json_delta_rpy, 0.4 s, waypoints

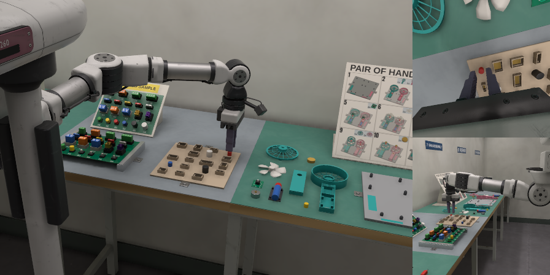R 781 -357 840, -1 0 -100, -100 4 1, 22. Camera -449 -550 1427, 89 19 -41, 23 -97 5

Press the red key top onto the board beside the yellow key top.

{"arm": {"position": {"x": 0.2, "y": 0.2, "z": -8.0}, "rotation": {"roll": -0.1, "pitch": -0.1, "yaw": 0.0}}}
